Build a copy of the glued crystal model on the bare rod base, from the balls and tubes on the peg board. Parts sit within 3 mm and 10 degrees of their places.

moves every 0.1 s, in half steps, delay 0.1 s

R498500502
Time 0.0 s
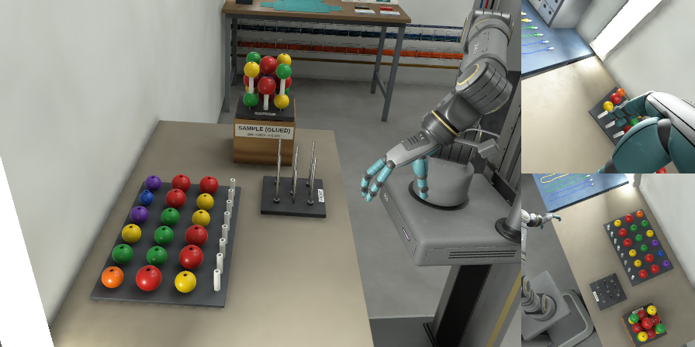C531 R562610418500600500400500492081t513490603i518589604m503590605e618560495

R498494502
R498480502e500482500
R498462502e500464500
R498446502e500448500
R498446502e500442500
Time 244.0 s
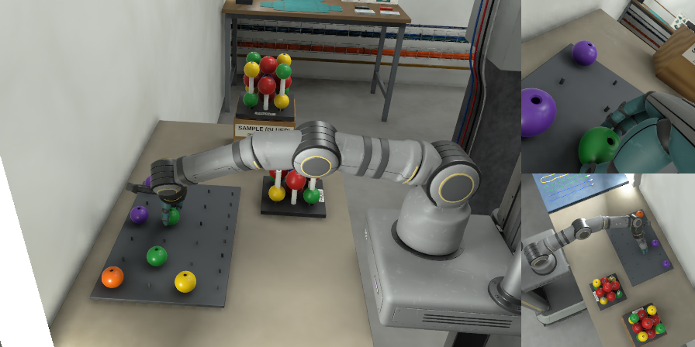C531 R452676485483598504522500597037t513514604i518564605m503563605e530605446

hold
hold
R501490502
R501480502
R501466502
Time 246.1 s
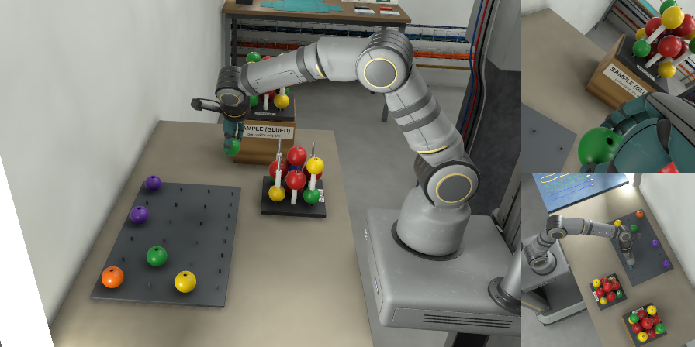C531 R491636507490599496526506596037t513514604i518563605m503563605e558562451

R637472566504506502500
R637480563505506503500
R639488562507506505500
R639498562508504506500
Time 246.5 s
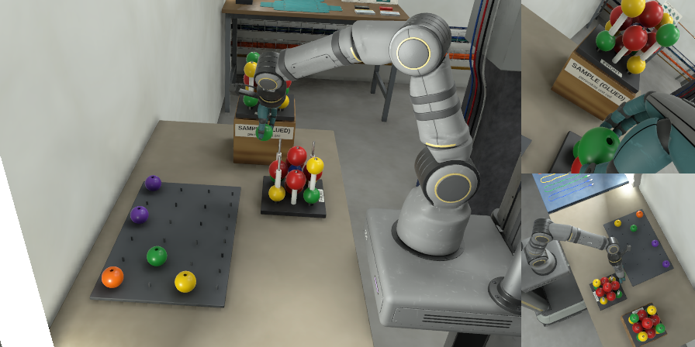C531 R511631517488599498528505596037t513514604i518563605m503563605e572555452

R638508557508504506500
R624518550508504506500
R607524539507504505500
R580526528505502503500
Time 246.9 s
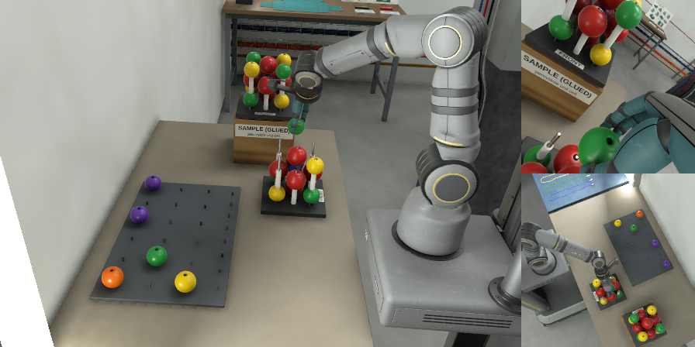C531 R531631526485599502530502595037t513514604i518563605m503563605e586551452

R554524518504502502500
R529518510
Rt500512498i499493498m501496499
hold
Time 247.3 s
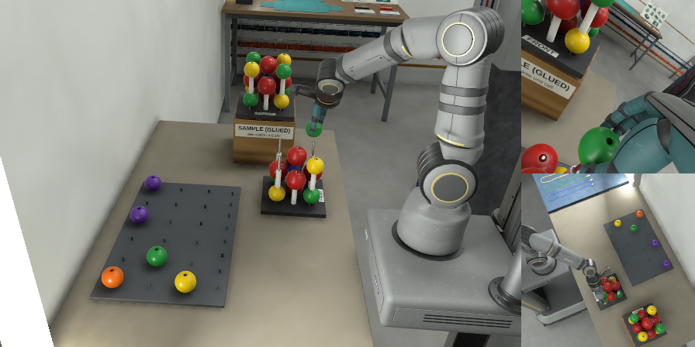C531 R541635530483598505531501595037t513514604i518563605m503563605e591551452

hold
hold
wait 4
R497500500
hold
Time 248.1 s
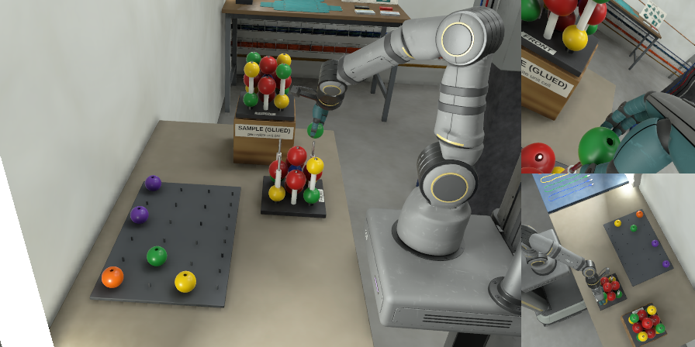C531 R542636530483598505531500595037t513513604i518563605m504563605e591551452

hold
R498508501
R498516501
R500522500
R499526498
R500528500
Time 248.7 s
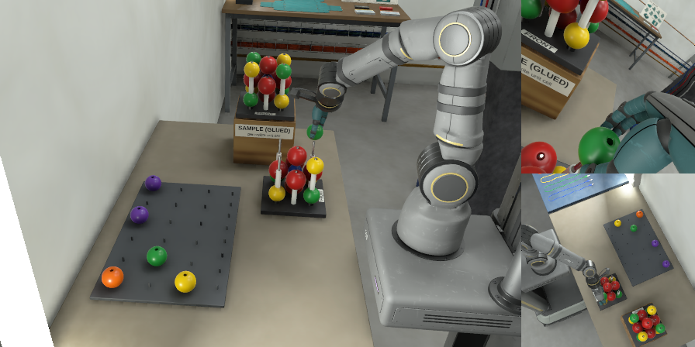C531 R542637530483598505531500595037t513513604i518563605m504563605e589551453

R500534500
R498544501
R498550501
R497548500
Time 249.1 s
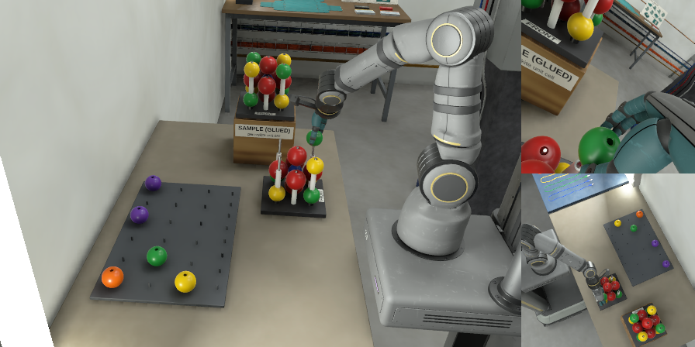C531 R542642530483598505531500595037t513513604i518564605m504563605e586551453

R499538498
R499524498
Rt502512498m500496499
hold
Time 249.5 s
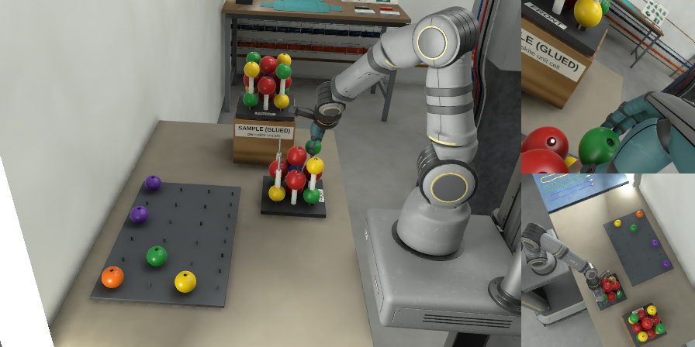C531 R542648530483598505531500595038t513513604i518563605m504563605e581552455

R498502501
hold
hold
R498498501t501509499i499494499m500497499
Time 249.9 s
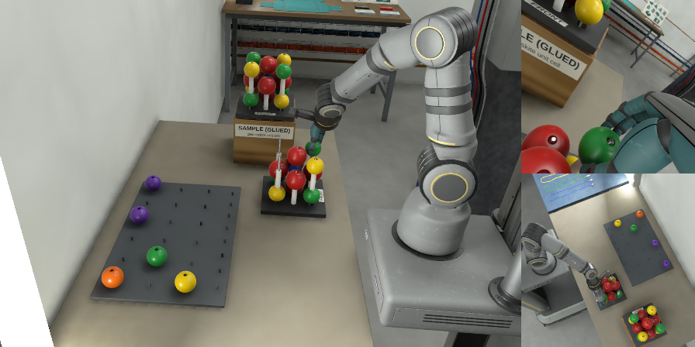C531 R542649530483598505531500595037t514513604i518564605m504563605e581553455

R498494501t500503500i500498500m500499500
R498492501t500499500i500501500m500501500
R498490501t500499500i500501500m500501500
R499484498t500499500i500502500m500502500
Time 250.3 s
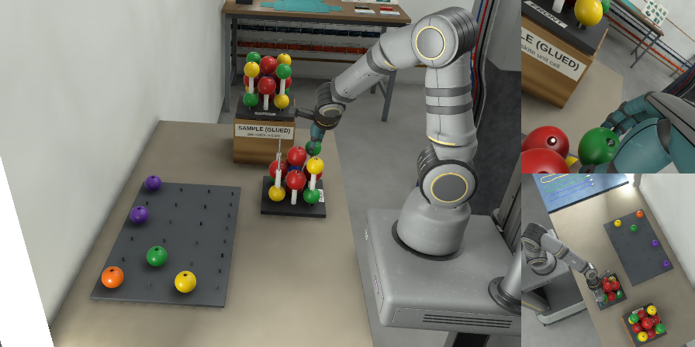C531 R542648530483598505531500595040t513512605i518565605m503564605e581552455

R499474498t500498500i500503500m500503500
R499454498t500497500i500503500m500503500
R496436498t500498500m500503500
R481428487t500496500i500504500m500505500
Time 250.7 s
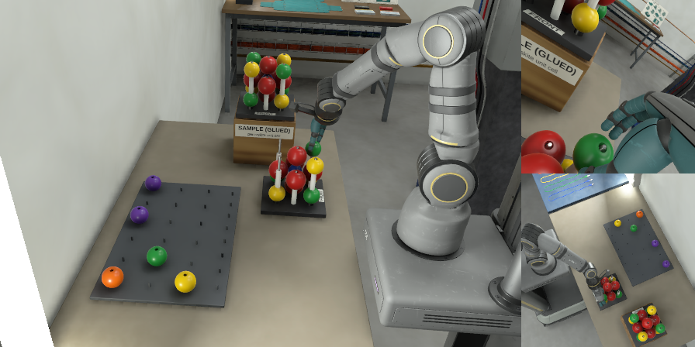C531 R542644530483598505531500595046t513510605i518568605m503567605e584552454

R460428471
R434438448499498498500t499498500
R410450429500496497500i500502500
R395466413499494496500
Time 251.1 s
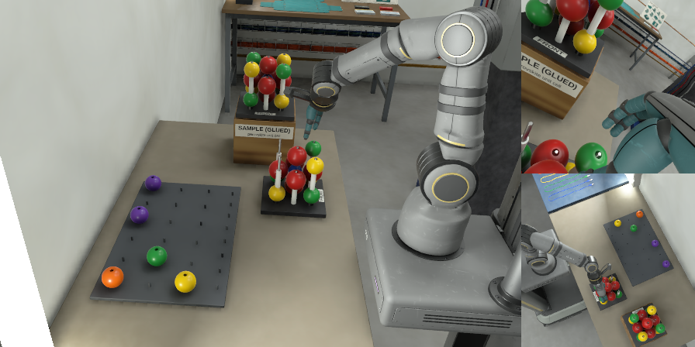C531 R536634526483598505531500595052t513507605i518571605m503572605e590551452

R386478405499492496500
R383492402496492495500
R382502401496490495500
R382512401496490495500
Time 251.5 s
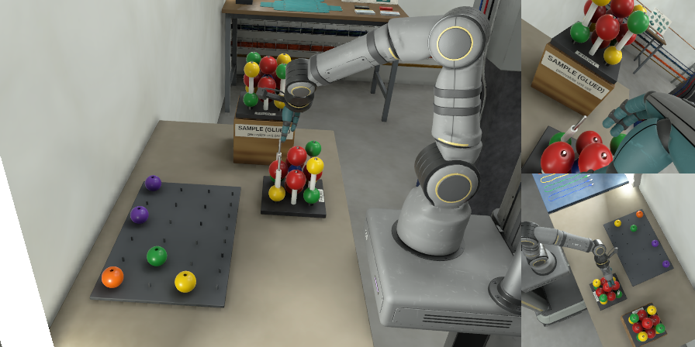C531 R520631512486599504527500596053t513506605i518572605m503572605e586551451

R383520399496490495500
R383526399497490497500
R386532400499490498500
R386536400497488500500
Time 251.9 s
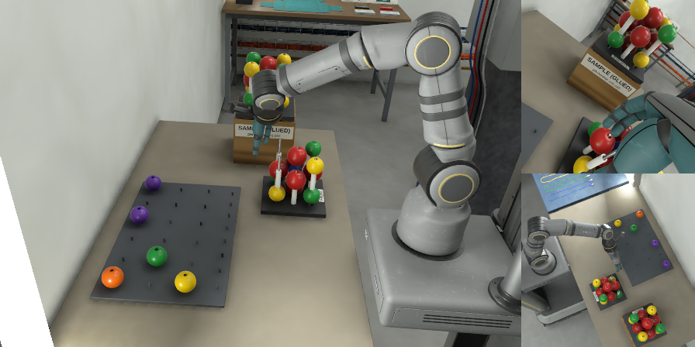C531 R503633497488599502522501597053t513506605i518572605m503572605e575554449

R389540400498488501500
R389544400498488501500
R390548401501488502500
R391552403500488503500
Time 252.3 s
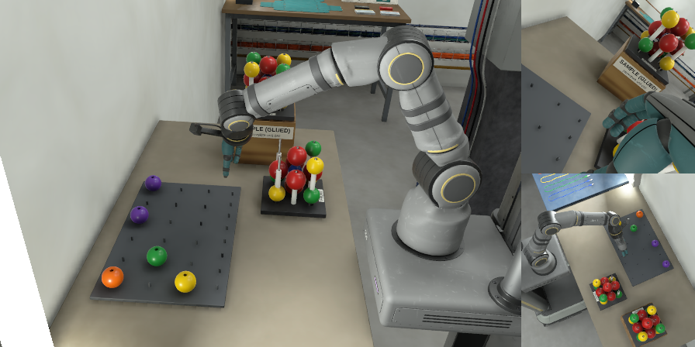C531 R486639482488599501517501599053t513507605i518572605m503572605e562559445

R394556403501488504500
R396558405501490504500
R397562406501490504500
R398566408502490506500
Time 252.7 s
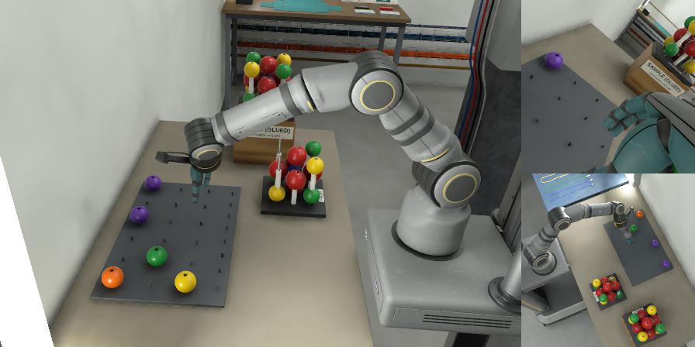C531 R470647468487599501511501599053t513507605i518572605m503572605e550569440

R402570410502490506500
R413568419501492507500
R427564430501494507500
R448554452
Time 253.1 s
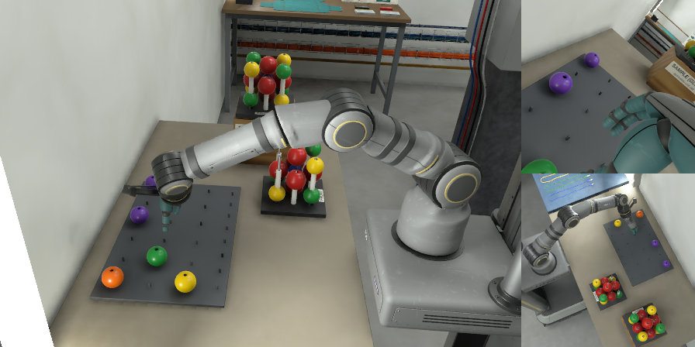C531 R456657455485599501507500600053t513507605i518572605m503572605e539584435

R466542471
R483526486500498503500
hold
hold
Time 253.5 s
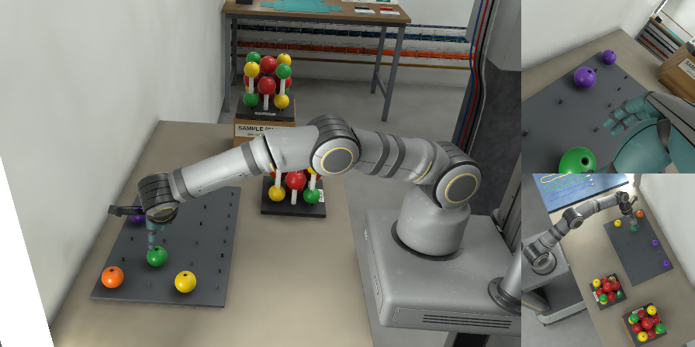C531 R450663450483599501506500600053t513507605i518572605m503572605e534595433

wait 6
R501498502
hold
hold
hold
R501506502
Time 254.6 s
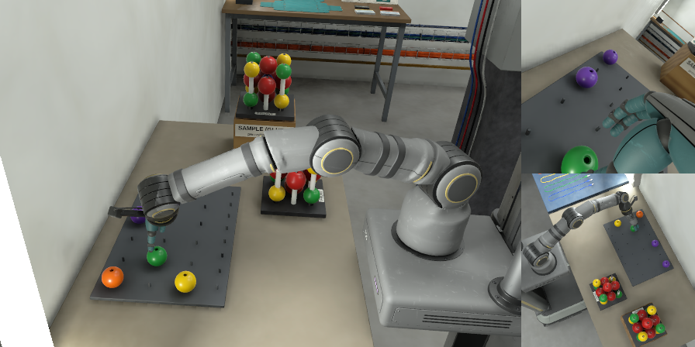C531 R450664449482598501505500600053t513507605i518572605m503572605e534596433

R501516502
R500534500
R498550501
R498556501
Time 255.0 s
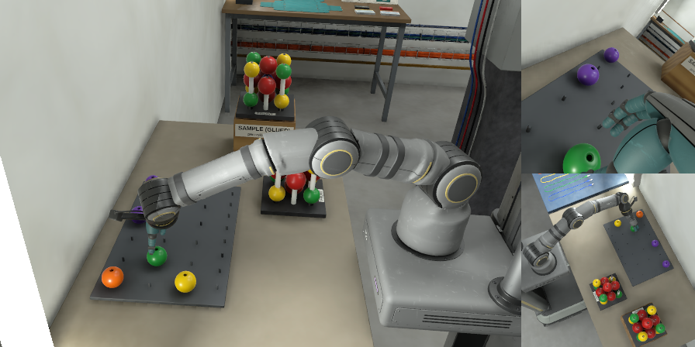C531 R450666449482598501505500600053t513507605i518572605m503572605e534596432

R500556503t500503500i500496500m500497500
R501542502500500500500t500502500i500498500m500499500
R501530502t500508500i500495500m500498500
Rt500503500i500497500m500497500
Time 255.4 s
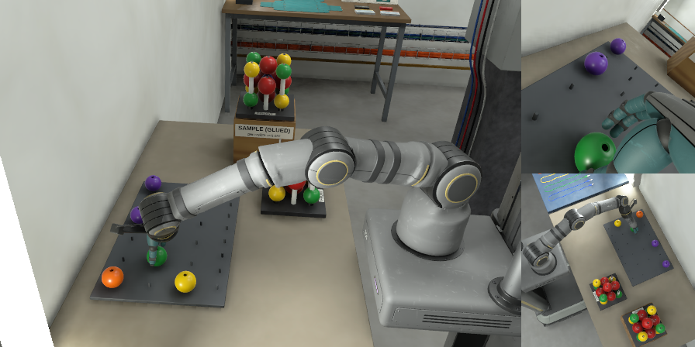C531 R450674449483598501505500600049t513508605i518570605m503570605e533601432

R500508500t500505500i500496500
Rt501511499i500492500m500495500
hold
Rt501513498i500492499m500496499
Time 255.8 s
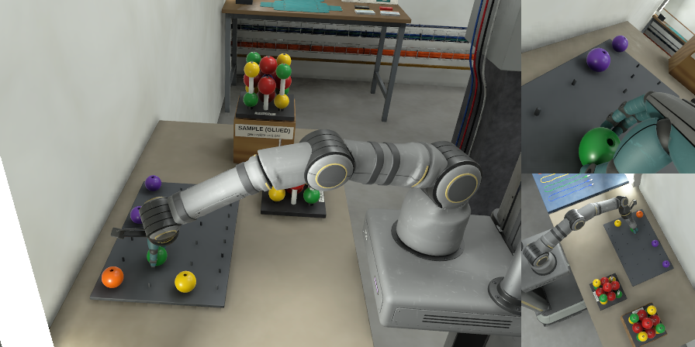C531 R450676449483598501505500600039t513514605i518565605m503566605e532603432

Rt501513497i499491498
Rt501516497i499488498m500494499
Rm500494499
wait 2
R501492502t500517497
R501482502
R500464503
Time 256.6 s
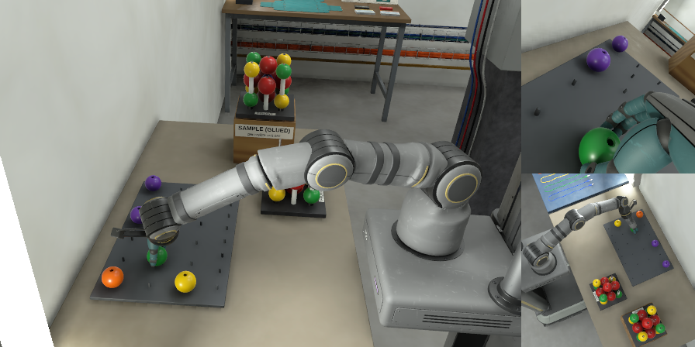C531 R450676449483598501505500600037t513514604i518564605m503564605e532603432

R500448503
R500428503
R504412505
R518402519499498498500
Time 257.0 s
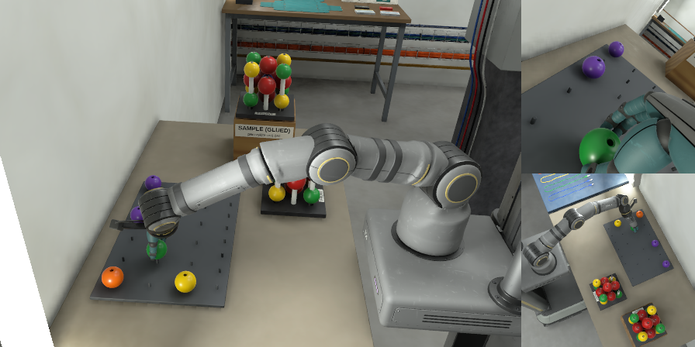C531 R450670449483598501505500600037t512515604i517564605m503565605e533599432

R535402536496498495500
R557404559496498493500
R572406575495496491500e560384541
R585412588495496491500
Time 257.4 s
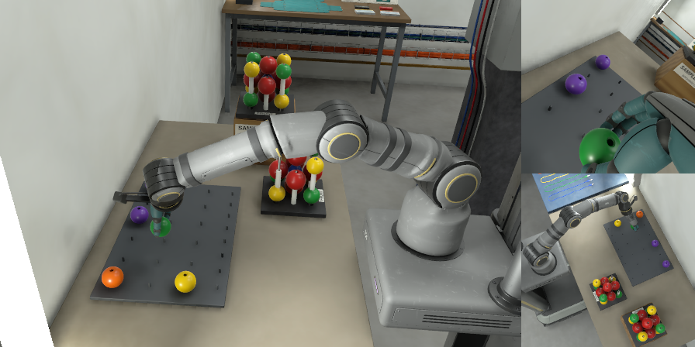C531 R454656453484599500504501600037t512515604i517564605m503565605e538587434

R593416594495496491500
R599424598496496493500
R601430598498496494500
R607438598497496497500
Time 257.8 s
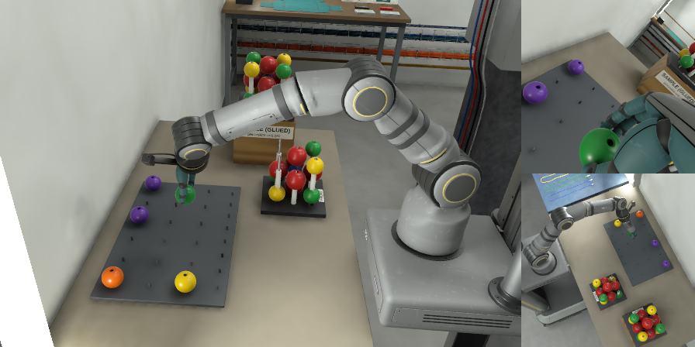C531 R466643466488599497502503600037t512515604i517564605m503565605e549570441

R610444601497496497500
R613452599499496498500
R614460600500496500500
R617468601503496503500
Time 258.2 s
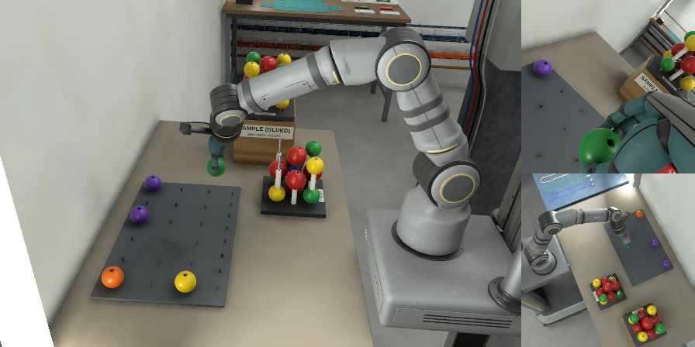C531 R482634481489599496500504600037t512515604i517564605m503565605e563559446

R620478598504496505500
R621490597505496506500
R620502593505498506500
R610516583505498506500
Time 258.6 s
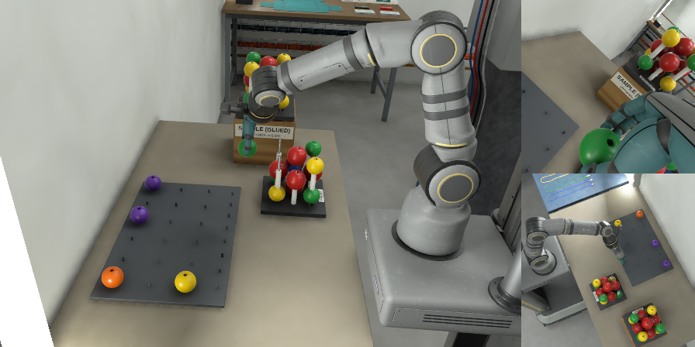C531 R500630496487599497498502600037t512515604i517564605m503565605e578553449

R596524569
R570530551503500503500
R547528531
R524520517501500502500
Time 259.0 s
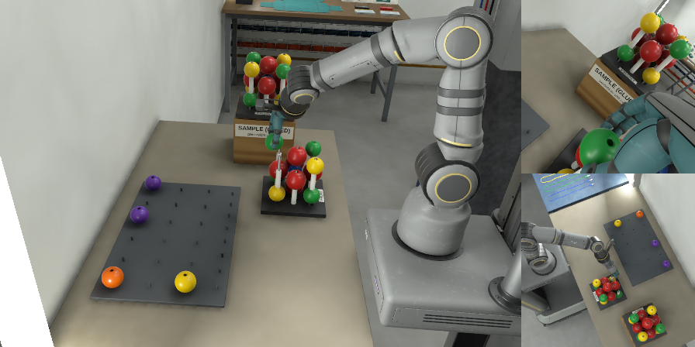C531 R515633507484599499497500600037t512515604i517564605m503565605e588551450

Rt502517497
hold
hold
hold
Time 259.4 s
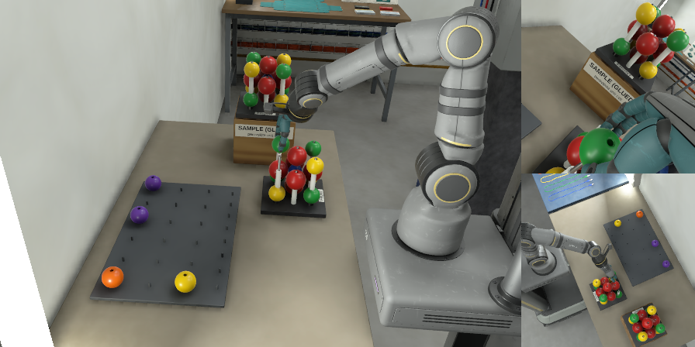C531 R518635509483599500497500600037t512515605i517564605m503565605e589551450

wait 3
R498500501
hold
hold
R497508500
R499516498
R499524498
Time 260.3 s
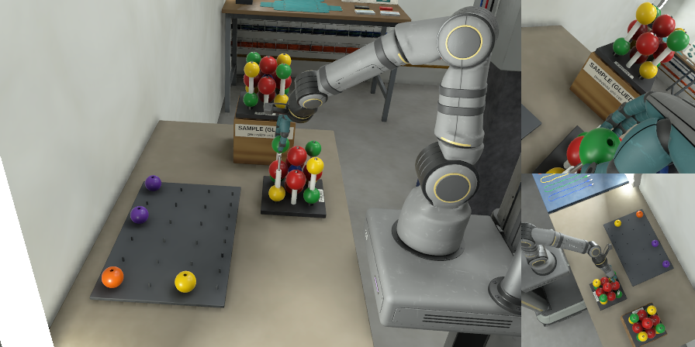C531 R518636509483599500497500600037t512515605i517564605m503565605e589551450

R500528500
R500530500
R500534500
R500544500
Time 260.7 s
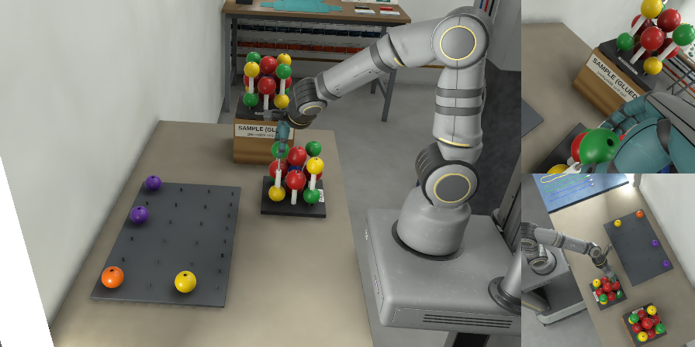C531 R518640509483599500497500600037t513514605i517564605m503564605e587551451

R498552501
R498548501
R498540501
hold
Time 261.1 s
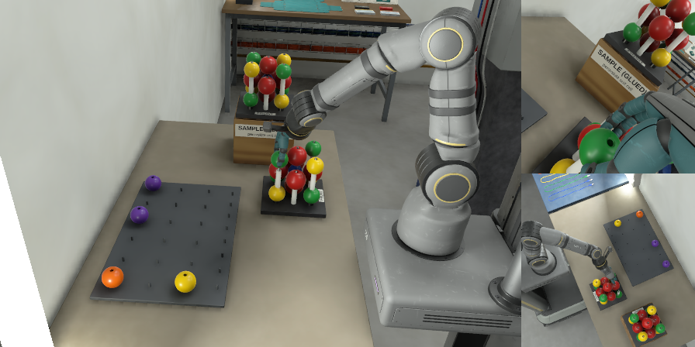C531 R518647509483599500497500600037t513514605i517564605m503564605e582552451

hold
hold
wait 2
R498498501t501509499i500494499m500498500
R498496501t499500500i500499500m500499500
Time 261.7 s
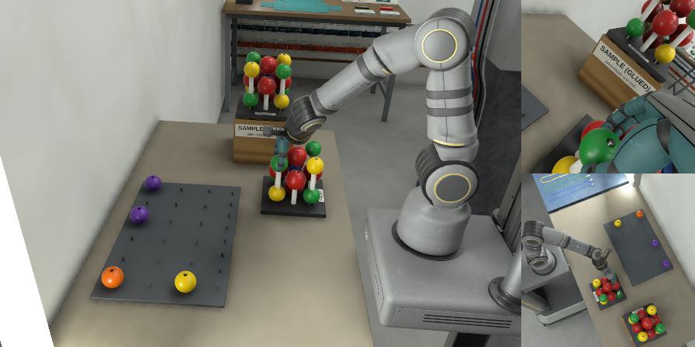C531 R518649509483599500497500600037t513514605i517564605m503564605e580552451

R498494501t500499500i500501500m500501500
R500490500t500499500i500502500m500502500
R500484500t500499500i500503500m500503500
R500472500t500498500i500503500m500503500
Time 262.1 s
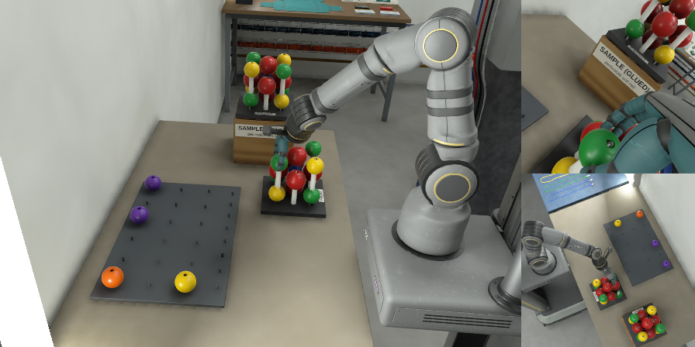C531 R518648509483599500497500600041t512512605i518565605m503566605e581552451

R500454500t500496500i500504500m500503500
R496436495t500497500i500502500
R487432477t500496500i500504500m500504500
R472438450
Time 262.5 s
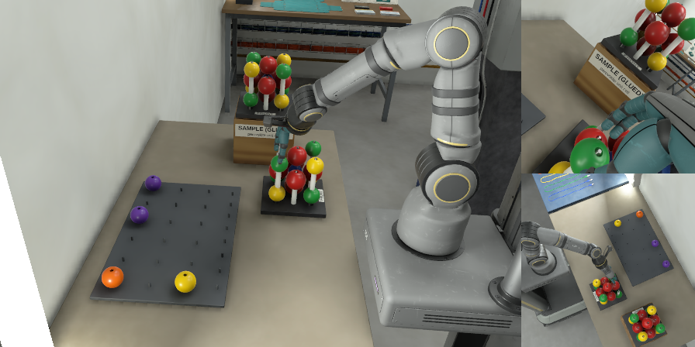C531 R518641508483598500497499600048t512509605i518569605m503569605e585551451

R454456419
R436472394499502498500
R425492378497504497500
R419506370497506497500
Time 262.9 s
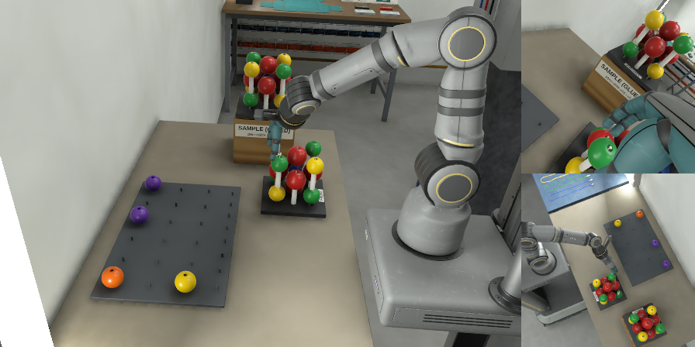C531 R511634497483599500497500600053t512507605i518572605m503572605e588551449

R417520368497508497500
R417530368497508497500
R416538370497510497500
R417544371497510497500
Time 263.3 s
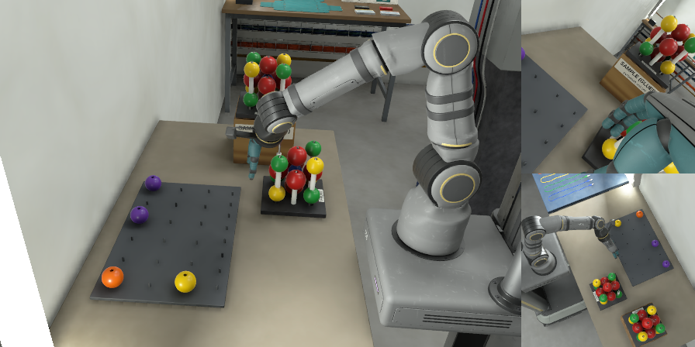C531 R499637478485599500501501600053t512507605i518572605m503572605e579552447

R418550373499510498500
R420556374498510501500
R420560374500508503500
R419564377500510503500
